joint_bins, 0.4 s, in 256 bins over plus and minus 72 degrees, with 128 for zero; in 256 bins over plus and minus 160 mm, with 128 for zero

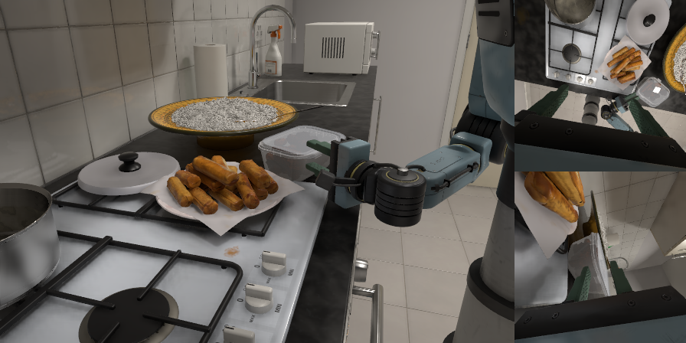R joints -9 21 -55 111 -85 -100 1, 304 -228 66, 73 -68 0, 1 1 100, 36. L joints 117 14 -91 85 115 -97 72, 422 14 394, 0 0 -100, 0 -100 0, 110. Torso joints 428. Camera 203 464 322, 28 -88 -38, -96 -29 -1

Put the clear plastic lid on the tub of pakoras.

116 136 134 143 135 131 127 29 128 128 128 128 128 128 128 255 127
